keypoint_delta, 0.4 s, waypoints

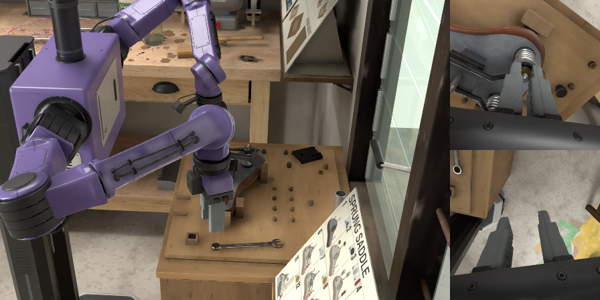R -19 756 954, 0 100 0, 36 0 -93, 34. L -37 871 1432, 1 100 0, -29 0 96, 12. Base. Camera 1793, 0 53 85, 100 -1 0

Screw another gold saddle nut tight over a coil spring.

R500500500 L501500499517500489481500514 B500500500
